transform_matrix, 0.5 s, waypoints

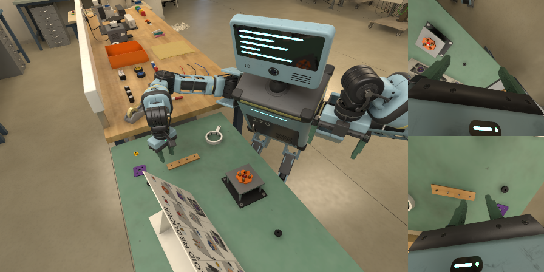R 550 -288 124, 0 1 -100, 99 -10 0, 42. L 377 259 320, 0 0 -100, 0 100 0, 110. Base. Camera 962 227 809, -59 -44 -68, -56 82 -5
right matrix: 0.102 0.995 0.003 0.550 0.995 -0.102 0.006 -0.288 0.007 0.002 -1.000 0.124; gripper: 0.042
left matrix: -1.000 0.001 -0.001 0.377 0.001 1.000 0.004 0.259 0.001 0.004 -1.000 0.320; gripper: 0.110
base: 0.000 0.000 0.000

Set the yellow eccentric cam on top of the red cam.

right matrix: -0.315 0.949 0.010 0.564 0.949 0.315 0.000 -0.475 -0.003 0.009 -1.000 0.083
left matrix: -1.000 0.001 -0.002 0.377 0.001 1.000 0.007 0.259 0.002 0.007 -1.000 0.320
